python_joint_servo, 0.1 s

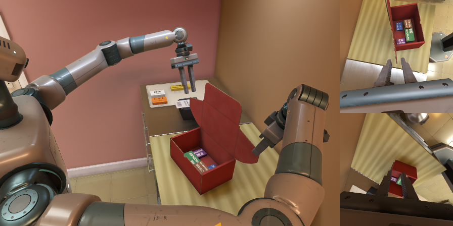R joints 96 41 -80 75 -73 89 -65, 721 -241 1213, 6 38 -92, -98 -18 -13, 30. L joints 98 35 -85 63 -67 90 -59, 745 223 1210, -1 -41 -91, -100 0 1, 30. Torso joints 810. Base. Camera 194 -593 1745, 39 73 -56, 88 -48 -2
right.servo_j([1.682, 0.715, -1.398, 1.311, -1.275, 1.550, -1.137])
right.gripper.move(0.030)
left.servo_j([1.718, 0.613, -1.492, 1.105, -1.168, 1.564, -1.030])
left.gripper.move(0.030)
torso.move(0.810)
base.move(0.000, 0.000, 0.000)

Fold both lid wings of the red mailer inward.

right.servo_j([1.676, 0.629, -1.407, 1.111, -1.225, 1.597, -1.046])
left.servo_j([1.719, 0.614, -1.492, 1.110, -1.173, 1.558, -1.027])
